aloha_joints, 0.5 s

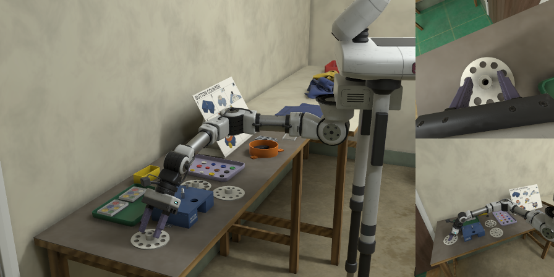R joints 9 92 -96 83 -97 48 15, 795 435 30, 28 54 -80, 89 -45 1, 50. Torso joints 558. Base. Camera 363 1716 781, 18 -93 -32, -98 -18 -3
[0.150, 1.601, -1.684, 1.448, -1.690, 0.831, 0.261, 0.46, 0.558, 0.000, 0.000, 0.000]

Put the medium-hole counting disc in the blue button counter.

[0.148, 1.592, -1.691, 1.444, -1.699, 0.821, 0.261, 0.09, 0.558, 0.000, 0.000, 0.000]
